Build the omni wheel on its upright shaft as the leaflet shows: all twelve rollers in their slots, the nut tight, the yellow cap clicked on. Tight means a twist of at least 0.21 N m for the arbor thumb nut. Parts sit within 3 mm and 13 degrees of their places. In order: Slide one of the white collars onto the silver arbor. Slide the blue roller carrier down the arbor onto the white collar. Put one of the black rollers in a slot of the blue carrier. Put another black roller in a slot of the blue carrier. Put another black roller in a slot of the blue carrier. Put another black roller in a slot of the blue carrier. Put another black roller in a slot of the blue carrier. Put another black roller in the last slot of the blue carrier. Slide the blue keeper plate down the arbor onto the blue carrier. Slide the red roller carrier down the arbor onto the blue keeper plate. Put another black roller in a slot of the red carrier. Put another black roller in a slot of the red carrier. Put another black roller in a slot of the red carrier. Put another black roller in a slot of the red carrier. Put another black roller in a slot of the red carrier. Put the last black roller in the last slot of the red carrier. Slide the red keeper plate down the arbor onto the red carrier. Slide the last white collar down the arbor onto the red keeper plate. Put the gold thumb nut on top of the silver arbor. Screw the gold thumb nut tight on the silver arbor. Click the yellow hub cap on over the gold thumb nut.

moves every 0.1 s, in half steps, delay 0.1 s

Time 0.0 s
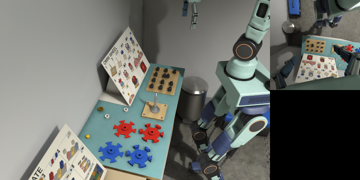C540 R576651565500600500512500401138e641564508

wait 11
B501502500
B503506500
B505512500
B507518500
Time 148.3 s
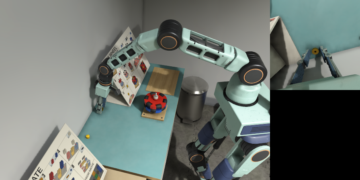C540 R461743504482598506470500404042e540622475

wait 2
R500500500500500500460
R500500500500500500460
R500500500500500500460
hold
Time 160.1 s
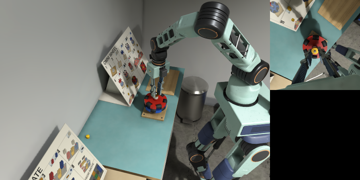C540 R534715500500600499583500555025e566590440

hold
hold
R499500505502498499511
hold
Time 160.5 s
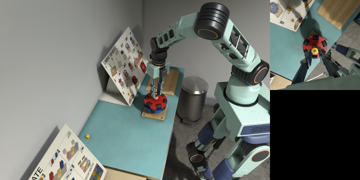C540 R534715500500600499584500555025e566591440

R499500503
hold
R501500497500494500500
R502502499500468500500
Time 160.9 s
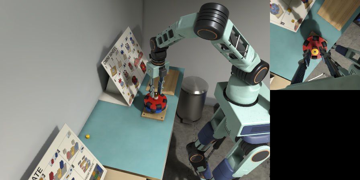C540 R533715501500600500583500556036e565591440

R500502500500440500500
R501500502500416500500
R500498500500400500500
R500498500500394500500
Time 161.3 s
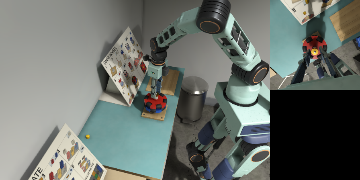C540 R533715501500600500546500589036e567588444

R500500500500394500500
R500500500500396500500
R500500500499394498500
R500500500499394498500
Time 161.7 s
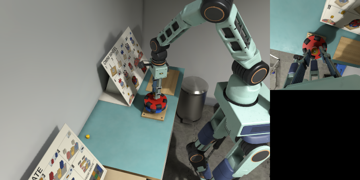C540 R533715501500600500467500594036e572582453

R500498500500394500500
R502498499500394500500
R500500500500394500500
R500500500500396500500
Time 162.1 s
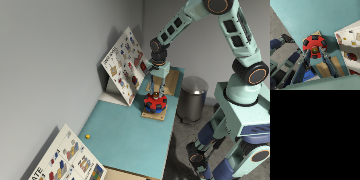C540 R534715501500600501408500540036e575579461

R500500500499396498500
R500500500499394498500
R500500500500394500500
R502500499498394501500
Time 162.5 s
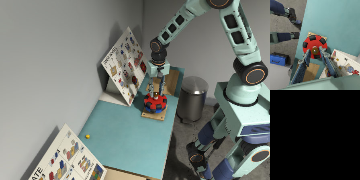C540 R533715501500600501408500461036e578577468

R500500500498392501500
R500500500500392500500
R500500500500394500500
R500500500500394500500
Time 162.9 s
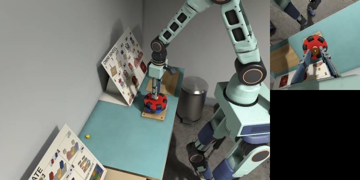C540 R534715501499600500466500406036e580576475

R500500500500396500500
R500500500500394500500
R500500500500394500500
R500500500500392500500
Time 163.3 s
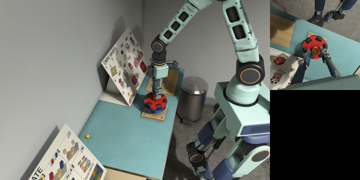C540 R534715501500600500544500410036e582575480

R500500500500394500500
R500500500500394500500e506500517
R500500500500394500500
R500500500500394500500
